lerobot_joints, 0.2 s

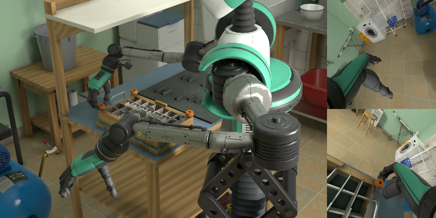R joints 44 32 -20 55 68 -74 -62, 585 -313 896, 0 -1 -100, 58 81 -1, 22, tips 15 28 124, 24 65 125, 7 65 125, -10 40 61, -21 39 55. L joints 88 119 -89 129 82 -50 13, 337 449 1069, 0 0 -100, -100 0 0, 96, tips 15 12 123, 21 -106 124, 4 -106 125, -13 -107 122, -28 -104 102. Torso joints 349. Base. Camera -85 1411 1833, 21 -86 -47, -98 -22 -3
{"right_j1.pos": 43.8, "right_j2.pos": 31.7, "right_j3.pos": -19.7, "right_j4.pos": 54.9, "right_j5.pos": 68.4, "right_j6.pos": -73.6, "right_j7.pos": -62.5, "right_grip.pos": 23, "right_thumb_x.pos": 14.7, "right_thumb_y.pos": 27.9, "right_thumb_z.pos": 124.1, "right_index_x.pos": 23.9, "right_index_y.pos": 65.4, "right_index_z.pos": 125.3, "right_middle_x.pos": 6.6, "right_middle_y.pos": 64.7, "right_middle_z.pos": 124.7, "right_ring_x.pos": -10.1, "right_ring_y.pos": 40.2, "right_ring_z.pos": 61.2, "right_little_x.pos": -20.8, "right_little_y.pos": 39.2, "right_little_z.pos": 55.2, "left_j1.pos": 88.3, "left_j2.pos": 119.3, "left_j3.pos": -89.2, "left_j4.pos": 129.0, "left_j5.pos": 82.4, "left_j6.pos": -50.5, "left_j7.pos": 12.6, "left_grip.pos": 100, "left_thumb_x.pos": 15.1, "left_thumb_y.pos": 12.0, "left_thumb_z.pos": 123.1, "left_index_x.pos": 21.1, "left_index_y.pos": -105.7, "left_index_z.pos": 124.2, "left_middle_x.pos": 4.0, "left_middle_y.pos": -106.2, "left_middle_z.pos": 125.3, "left_ring_x.pos": -12.5, "left_ring_y.pos": -106.9, "left_ring_z.pos": 121.5, "left_little_x.pos": -28.1, "left_little_y.pos": -104.4, "left_little_z.pos": 102.2, "t1.pos": 349.5, "forward.pos": 0.0, "left.pos": 0.0, "turn_left.pos": 0.0}

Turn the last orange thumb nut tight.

{"right_j1.pos": 32.4, "right_j2.pos": 32.5, "right_j3.pos": -14.8, "right_j4.pos": 72.5, "right_j5.pos": 52.3, "right_j6.pos": -64.5, "right_j7.pos": -28.1, "right_grip.pos": 8, "right_thumb_x.pos": 16.0, "right_thumb_y.pos": 42.7, "right_thumb_z.pos": 120.1, "right_index_x.pos": 22.7, "right_index_y.pos": 58.6, "right_index_z.pos": 123.5, "right_middle_x.pos": 6.4, "right_middle_y.pos": 59.4, "right_middle_z.pos": 122.8, "right_ring_x.pos": -10.1, "right_ring_y.pos": 40.3, "right_ring_z.pos": 59.1, "right_little_x.pos": -20.9, "right_little_y.pos": 39.2, "right_little_z.pos": 53.9, "left_j1.pos": 88.4, "left_j2.pos": 119.2, "left_j3.pos": -89.2, "left_j4.pos": 128.8, "left_j5.pos": 82.5, "left_j6.pos": -50.5, "left_j7.pos": 12.5, "left_grip.pos": 100, "left_thumb_x.pos": 15.1, "left_thumb_y.pos": 12.0, "left_thumb_z.pos": 123.1, "left_index_x.pos": 21.1, "left_index_y.pos": -105.7, "left_index_z.pos": 124.2, "left_middle_x.pos": 4.0, "left_middle_y.pos": -106.2, "left_middle_z.pos": 125.3, "left_ring_x.pos": -12.5, "left_ring_y.pos": -106.9, "left_ring_z.pos": 121.5, "left_little_x.pos": -28.1, "left_little_y.pos": -104.4, "left_little_z.pos": 102.2, "t1.pos": 349.2, "forward.pos": 0.1, "left.pos": 0.0, "turn_left.pos": 0.0}
